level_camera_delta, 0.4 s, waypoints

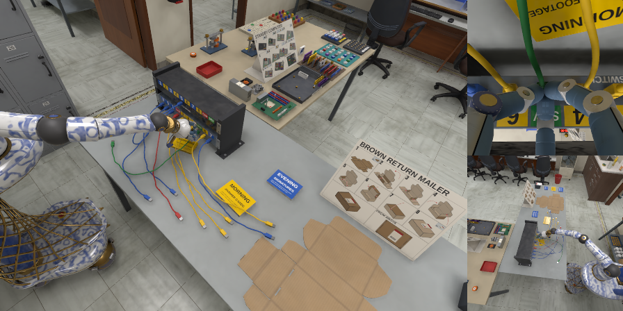R -117 856 844, 47 71 52, -40 -36 84, 1, tips 0 -10 146, 11 2 146, -3 2 145. Base. Camera 944, 6 77 64, 100 -8 0

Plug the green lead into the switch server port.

R506506512501499499499t500505498i489498496m504497498 B500500499
